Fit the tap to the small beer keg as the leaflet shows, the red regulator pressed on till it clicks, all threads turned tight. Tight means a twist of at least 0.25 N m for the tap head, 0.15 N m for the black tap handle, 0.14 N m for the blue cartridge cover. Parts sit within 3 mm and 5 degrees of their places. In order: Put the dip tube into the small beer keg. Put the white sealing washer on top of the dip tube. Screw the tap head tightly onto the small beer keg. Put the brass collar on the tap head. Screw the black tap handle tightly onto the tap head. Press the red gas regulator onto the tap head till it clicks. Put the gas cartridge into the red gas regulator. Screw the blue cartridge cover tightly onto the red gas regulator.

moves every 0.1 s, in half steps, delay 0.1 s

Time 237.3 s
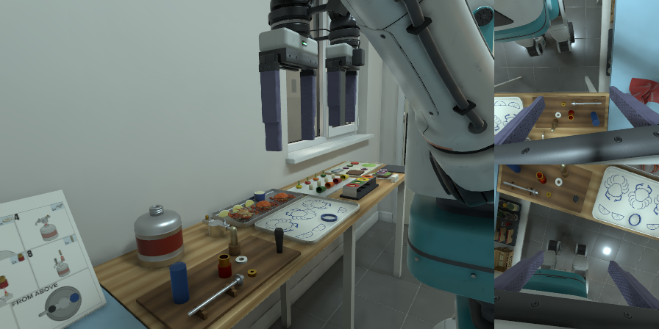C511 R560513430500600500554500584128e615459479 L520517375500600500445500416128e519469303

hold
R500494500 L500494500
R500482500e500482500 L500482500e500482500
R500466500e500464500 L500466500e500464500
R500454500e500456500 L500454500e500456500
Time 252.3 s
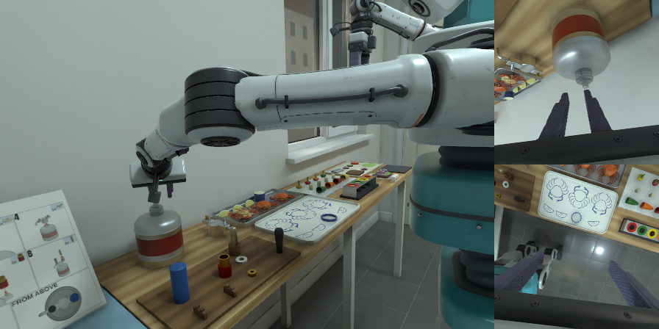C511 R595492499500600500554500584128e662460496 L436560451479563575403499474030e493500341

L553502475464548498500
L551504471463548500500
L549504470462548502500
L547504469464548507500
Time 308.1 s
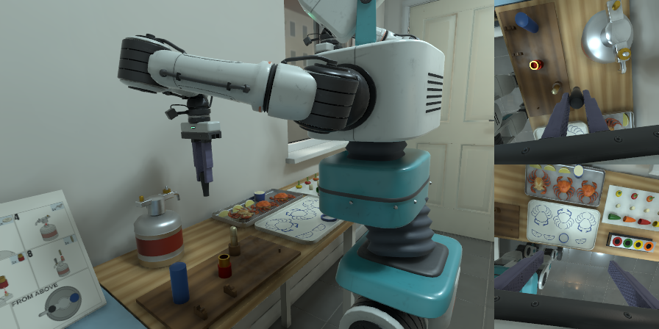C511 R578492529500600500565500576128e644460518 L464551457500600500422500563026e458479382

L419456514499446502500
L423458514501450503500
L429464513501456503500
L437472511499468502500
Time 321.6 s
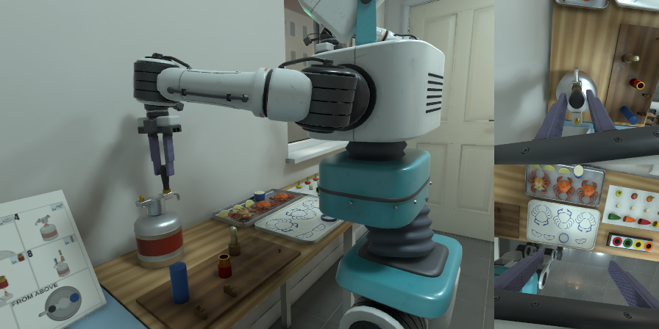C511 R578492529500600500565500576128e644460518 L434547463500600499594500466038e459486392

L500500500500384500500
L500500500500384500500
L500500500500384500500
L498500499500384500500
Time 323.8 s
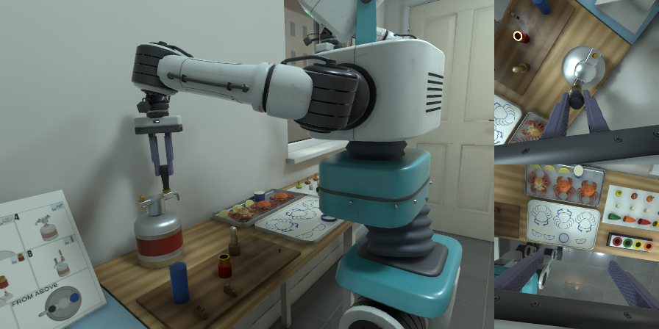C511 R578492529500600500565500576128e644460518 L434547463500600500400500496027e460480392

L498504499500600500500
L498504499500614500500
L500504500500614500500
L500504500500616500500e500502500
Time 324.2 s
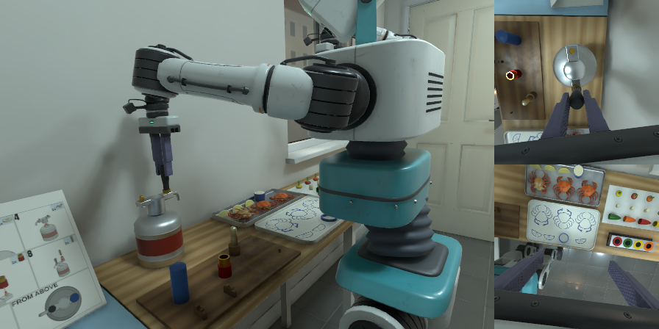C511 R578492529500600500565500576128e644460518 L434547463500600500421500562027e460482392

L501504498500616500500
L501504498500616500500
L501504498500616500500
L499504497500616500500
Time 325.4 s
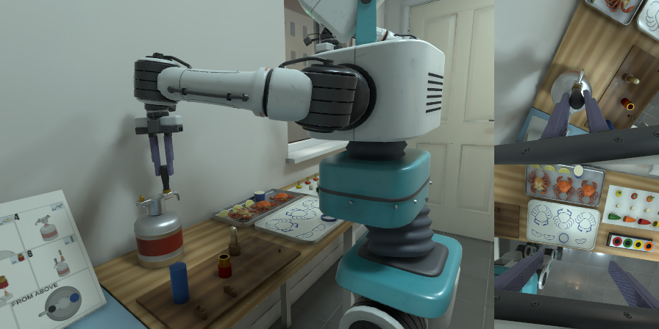C511 R578492529500600500565500576128e644460518 L435547463500600500598500480027e459485392

L499504497500616500500e499500497
L497504496500616500500
L497504496500616500500
L497504496500616500500
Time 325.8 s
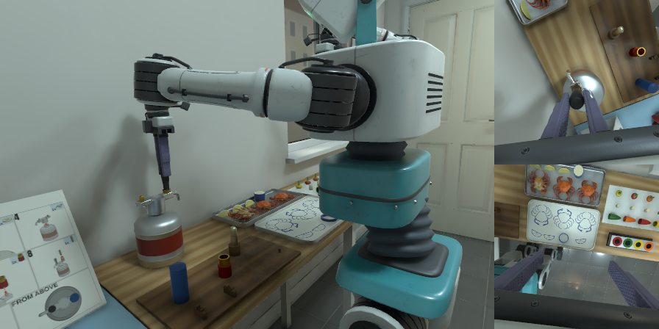C511 R578493529500600500565500576128e644460518 L435547463500600500546500411027e459486392

L498504499500616500500
L498504499500614500500
L498504499500614500500
L498502499500616500500
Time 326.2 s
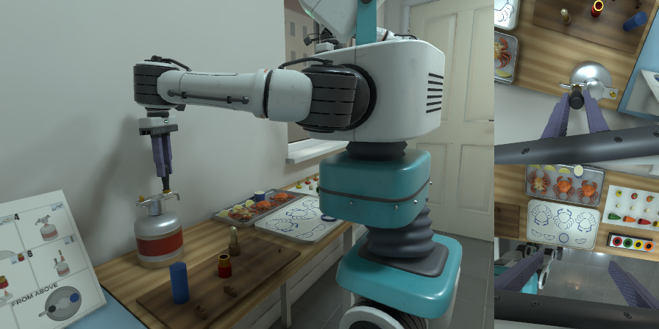C511 R578492529500600500565500576128e644460518 L435547463500600500460500408027e459487392

L498500499500608500512
L498500499500568500500
hold
hold
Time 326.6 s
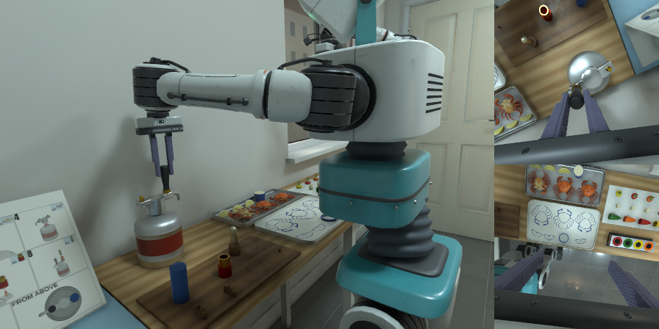C511 R578492529500600500565500576128e644460518 L435547463500600500413500450027e459488392

hold
L500500500
L500500500500494500500
L500500500500456500500
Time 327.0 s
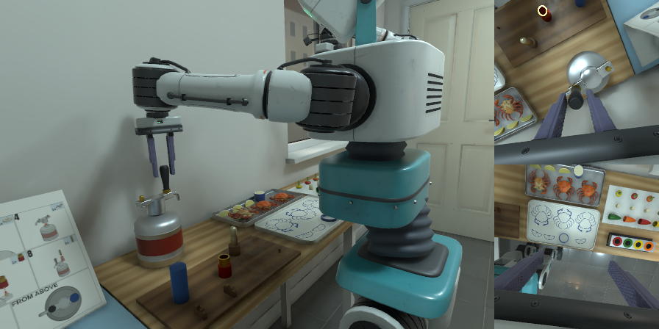C511 R578492529500600500565500576128e644460518 L434547463500600500414500449039e458488392

L500500500500416500500e501492503
L502500501500402500500
L502500501500398500500
L500500500500398500500
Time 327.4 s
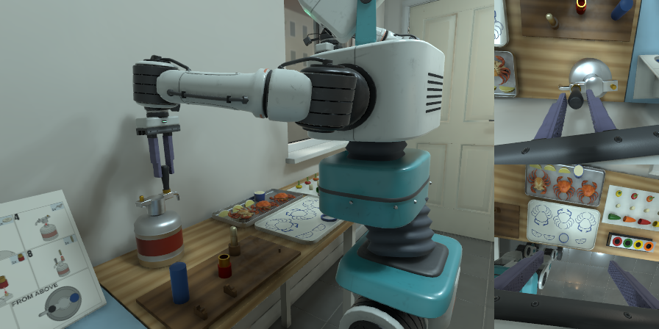C511 R578492529500600500565500576128e644460518 L434547463500600500459500409039e459487392

L500500500500398500500
L500500500500398500500
L500500500500398500500
L500500500500398500500
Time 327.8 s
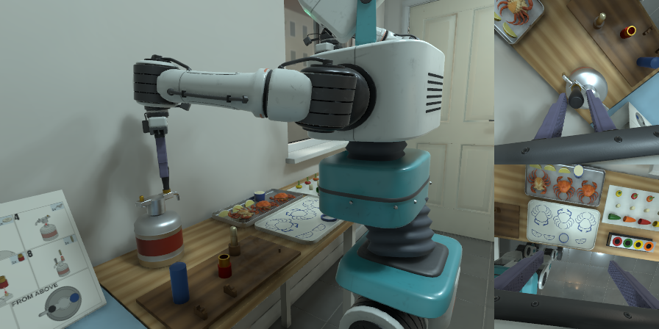C511 R578492529500600500565500576128e644460518 L434547463500600499536500407039e459486392

L500500500502404501461
L500500500502440501500
hold
hold
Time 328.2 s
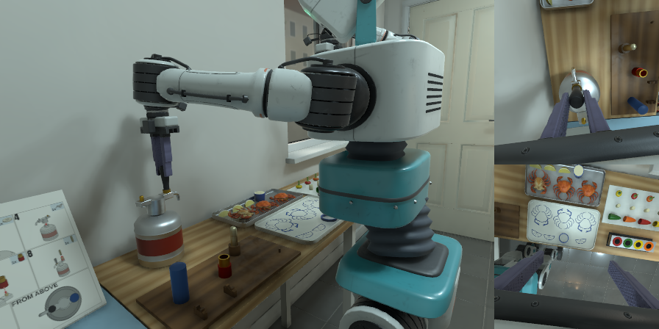C511 R578492529500600500565500576128e644460518 L434547463500600500580500440027e459486392

hold
hold
L500504500500522500500
L500508500500558500500
L500512500500584500500
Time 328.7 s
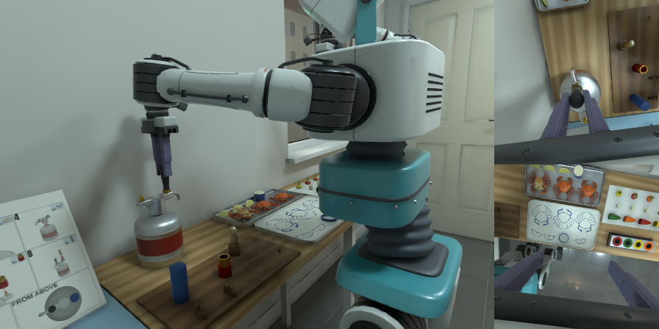C511 R578492529500600500565500576128e644460518 L434547463500600500572500430027e459486392

L500514500500592500500
L500516500498592499500
L501516498498594499500
L501514498500594500500
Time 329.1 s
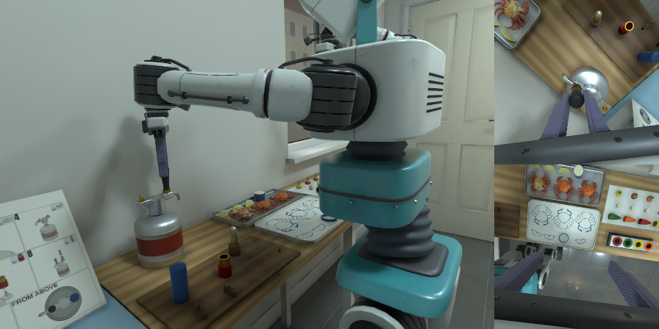C511 R578492529500600500565500576128e644460518 L434547463500600500511500401027e459487392

L501514498498578499500
L501514498498552499500
L501516498500538500500
L501516498498534499500
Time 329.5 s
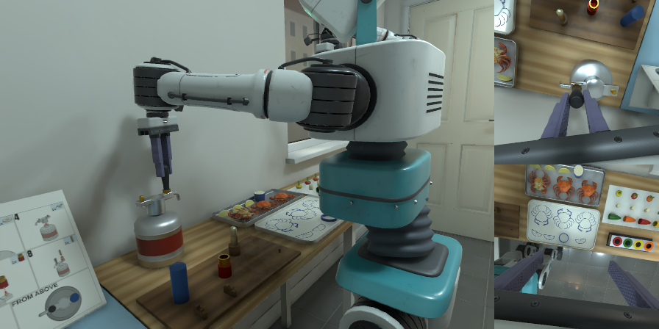C511 R578492529500600500565500576128e644460518 L434547463500600501461500408027e459488392

L502514497498534499500
L502514497498534499500
L500516496498532499500
L500516496498532499500
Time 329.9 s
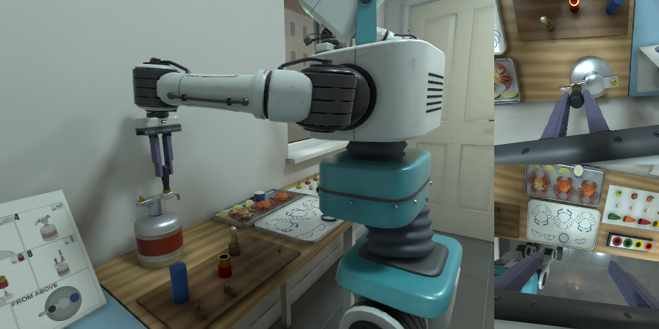C511 R578492529500600500565500576128e644460518 L434547463500600501439500421027e458488392

L499514497498534499500
L499514497498534499500
L499516497498534499500
L499516497498534499500
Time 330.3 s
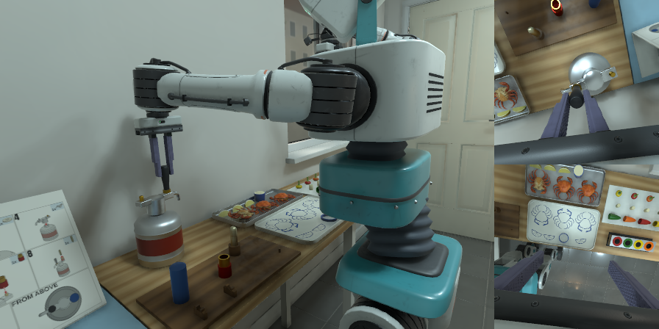C511 R578492529500600500565500576128e644460518 L434547463500600501422500438027e458488392

L499516497498526499500
hold
hold
L497502501500500500500
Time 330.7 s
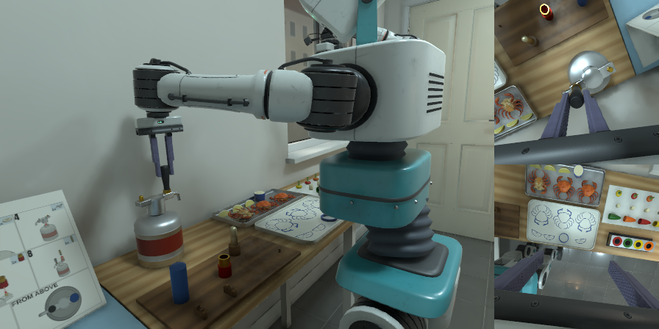C511 R578492529500600500565500576128e644460518 L435547463500600501414500448027e458488392

L498502499500502500500
L497502498498504499518
hold
L498504499
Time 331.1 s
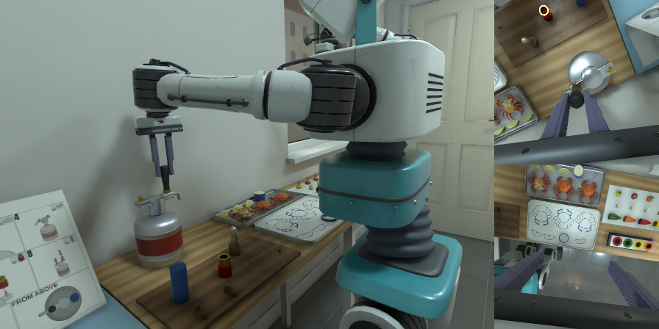C511 R578492529500600500565500576128e644460518 L435547463500600500414501449027e458488392

hold
L500496500
L500476500
L505456496
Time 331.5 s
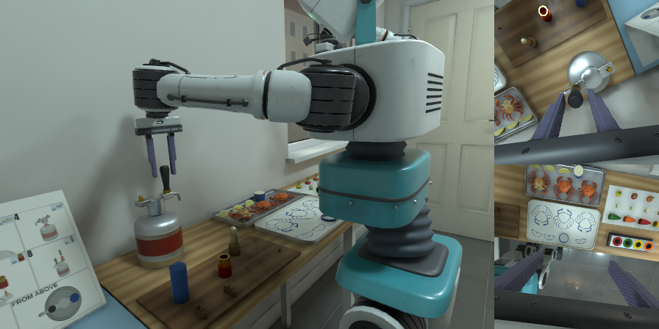C511 R578492529500600500565500576128e644460518 L434547463500600500414500450045e458488392

L523452479499496502500
L543462460500490500507
L561492445500482500500
L569522438500474500500
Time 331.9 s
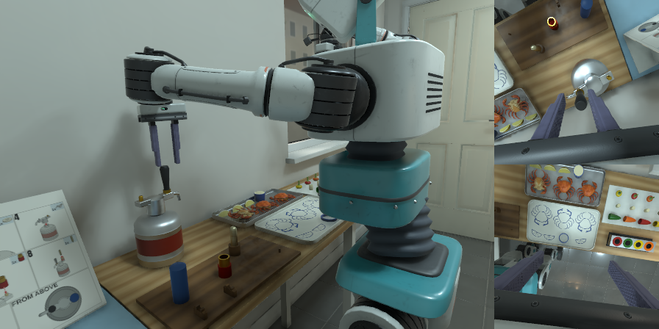C511 R578492529500600500565500576128e644460518 L441538457500600500416500445045e457484386

L566548439499470497500
L561566445499470497500
L555578451499470497500
L551582453499470497500
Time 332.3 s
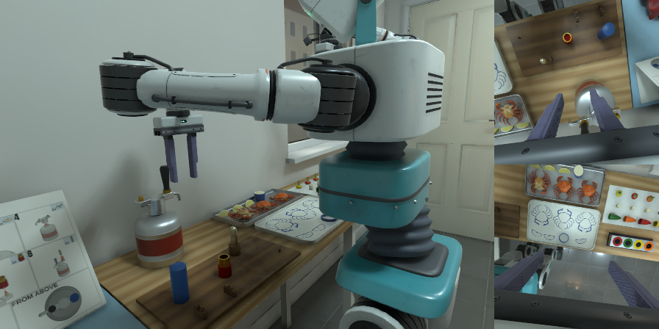C511 R578492529500600500565500576128e644460518 L455549444499600500430500428052e455489370

L550582455499470497500e500526459
L550580455498470499500
L549580457498470499500
L548580456499472497500
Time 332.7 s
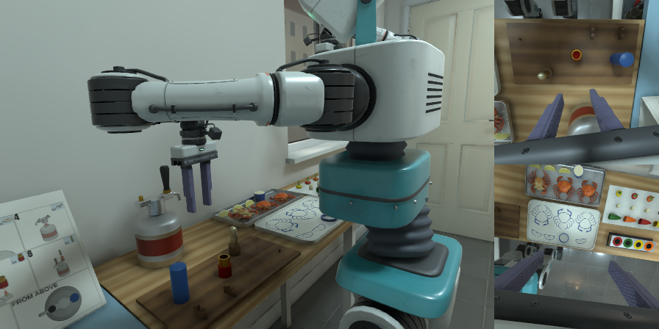C511 R578492529500600500565500576128e644460518 L466567434499600500449499414052e454495361

L544574458501474498500
L541566463500476500500
L534556471500482500500
L527546476500488500500
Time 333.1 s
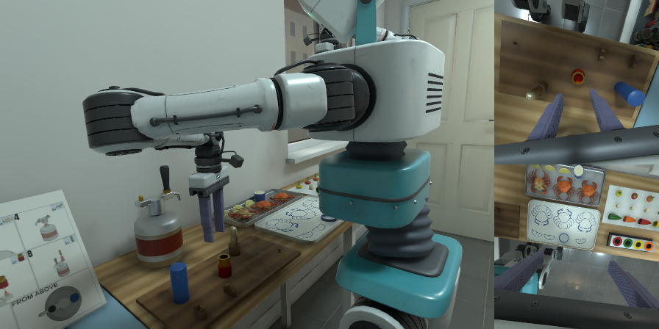C511 R578492529500600500565500576128e644460518 L476583425500600499467499406052e455503354

L520534481
L515524485
hold
L501502498
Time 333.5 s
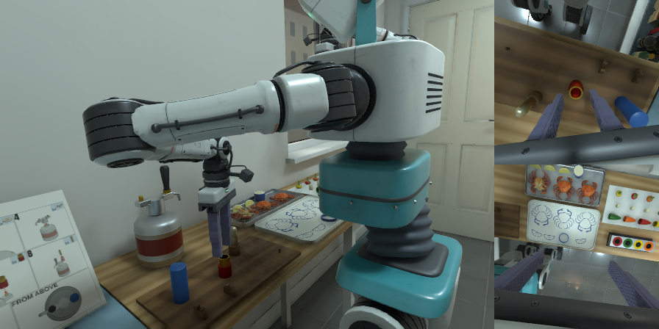C511 R578492529500600500565500576128e644460518 L480590421500600500470500405052e456506352

hold
hold
L501516503
L503530504
L502534501
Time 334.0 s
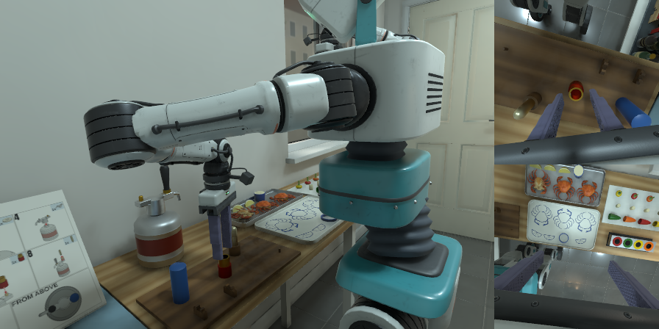C511 R578492529500600500565500576128e644460518 L480593421500600499470499405052e456507352

L500532500
L500526500
L500520500
L500512500
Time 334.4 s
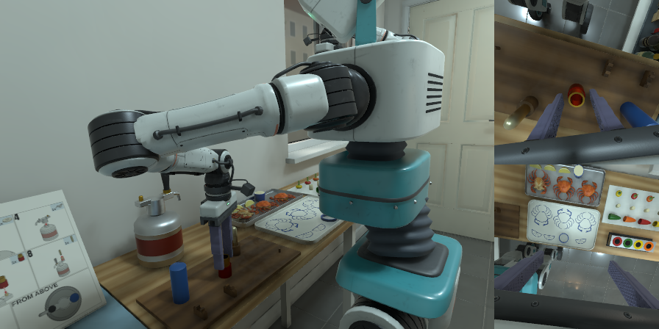C511 R578492529500600500565500576128e644460518 L480599421500600499470499405052e456510353

hold
hold
L500500500501498498460
L500500500501498498460
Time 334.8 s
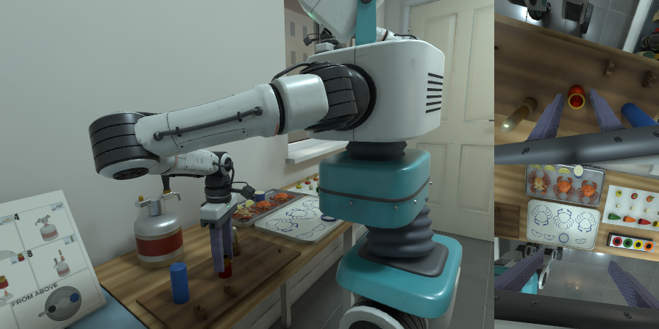C511 R578492529500600500565500576128e644460518 L480600421500600500470500405052e456511354

L500500500500500500460
L502500501500500500460
L503500499500500500471
hold
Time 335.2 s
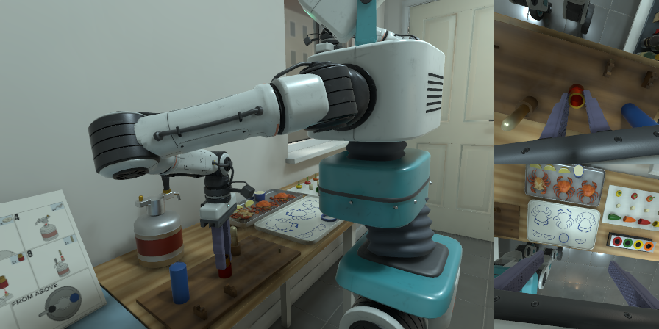C511 R578492529500600500565500576128e644460518 L480600421501600500471500404029e456511353

L500500500
hold
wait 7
L496476503e497482501
L491450504500494500500
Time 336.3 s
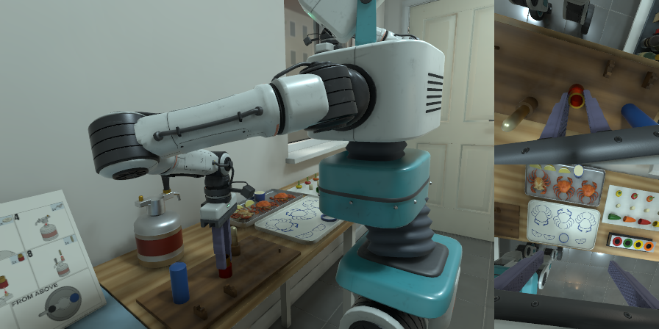C511 R578492529500600500565500576128e644460518 L480599421501600500471500404029e456511353

L475434509500478500500
L456426517500460500500
L442426522500450500500
L436432524499444502500
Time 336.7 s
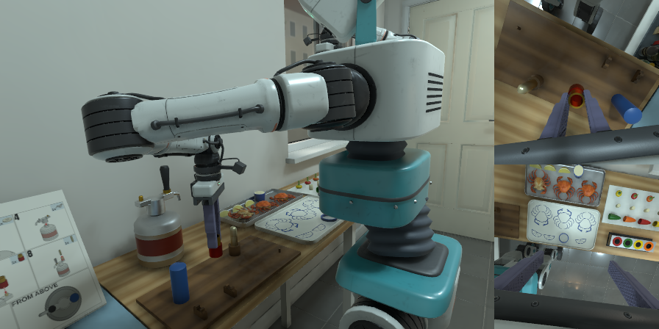C511 R578492529500600500565500576128e644460518 L473584424501600500492500400029e456505352

L435438526499442502500
L433440526500442500500
L430438527500442500500
L430438527499442502500
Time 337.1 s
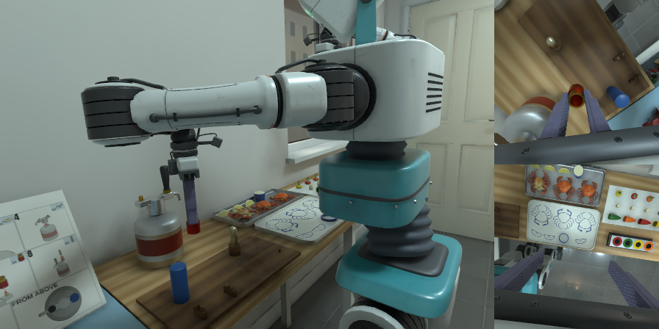C511 R578492529500600500565500576128e644460518 L458570430501600500536500407029e455500354

L431440525499444502500e497468530
L433440526501444503500e498470529
L432438528501442503500e498476536
L433440526500442500500e500472541
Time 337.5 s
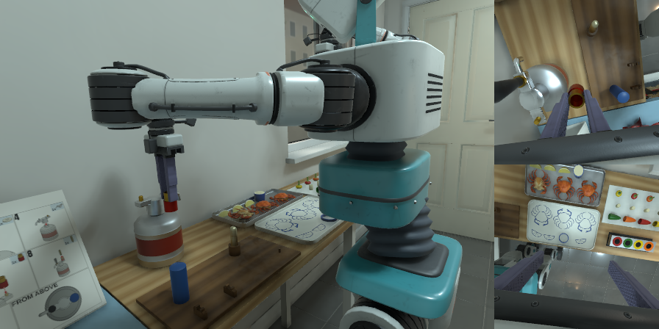C511 R578492529500600500565500576128e644460518 L443556436500600500573500432029e454494361

L436444524500446500500e502472542
L439450523499452502500e503480543
L447456521501464503500e502484545
L454466518501476503500e504480541
